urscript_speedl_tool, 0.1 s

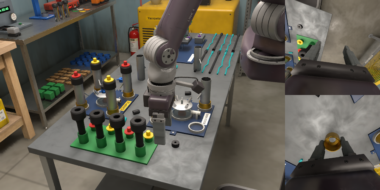R 75 603 1303, 0 100 0, -77 0 -64, 52. L 29 451 612, 0 100 0, -27 0 -96, 74. Base. Camera 681, -3 48 87, 100 6 0

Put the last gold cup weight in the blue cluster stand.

speedl(in_tool([0.195, 0.092, -0.053, 0.00, 0.00, 0.00]), a=5) # right
rq_move(131) # right
speedl(in_tool([0.000, 0.000, 0.000, 0.00, 0.00, 0.00]), a=5) # left
rq_move(54) # left
set_base([0.000, 0.000, 0.00])
